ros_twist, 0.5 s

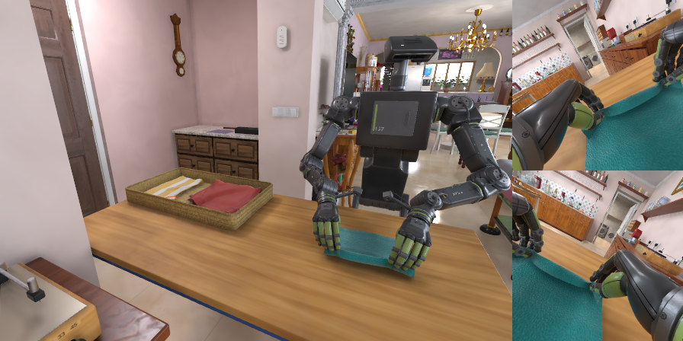R 652 -111 845, 45 28 -85, 87 4 48, 1, tips 15 37 126, 22 52 126, 4 52 126, -12 47 122, -28 49 110. L 648 43 844, 45 -28 -85, -88 4 -48, 3, tips 16 -40 123, 20 -58 125, 4 -57 125, -13 -53 122, -28 -55 109. Base. Camera 1334 -21 1295, -85 -44 -31, -46 89 -1

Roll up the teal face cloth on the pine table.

right_twist: {linear: {x: 0.008, y: 0.001, z: -0.028}, angular: {x: 0.02, y: -0.39, z: 0.01}}
right_gripper: {position: 0.000}
right_thumb: {thumb_x: 0.000, thumb_y: 0.000, thumb_z: 0.000}
right_index: {index_x: 0.000, index_y: 0.000, index_z: 0.000}
right_middle: {middle_x: 0.000, middle_y: 0.000, middle_z: 0.000}
right_ring: {ring_x: 0.000, ring_y: 0.000, ring_z: 0.000}
right_little: {little_x: 0.000, little_y: 0.000, little_z: 0.000}
left_twist: {linear: {x: 0.008, y: 0.000, z: -0.030}, angular: {x: -0.02, y: -0.39, z: -0.01}}
left_gripper: {position: 0.001}
left_thumb: {thumb_x: 0.000, thumb_y: 0.000, thumb_z: 0.000}
left_index: {index_x: 0.001, index_y: 0.002, index_z: 0.000}
left_middle: {middle_x: 0.000, middle_y: 0.000, middle_z: 0.000}
left_ring: {ring_x: 0.000, ring_y: 0.002, ring_z: 0.000}
left_little: {little_x: 0.000, little_y: 0.004, little_z: 0.000}
cmd_vel: {linear: {x: 0.000, y: 0.000}, angular: {z: 0.000}}
